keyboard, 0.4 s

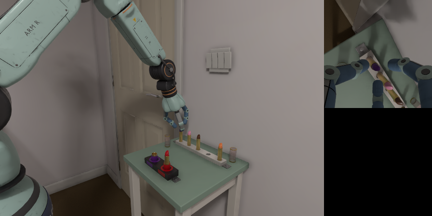R 74 255 732, 29 93 24, 90 -18 -40, 34, tips 0 -24 147, 22 13 146, -22 12 147. Camera 344, 0 24 97, 100 1 0

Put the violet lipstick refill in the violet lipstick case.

> f31 x24 thumb 0 6 0 index -4 -3 0 middle 5 -3 0
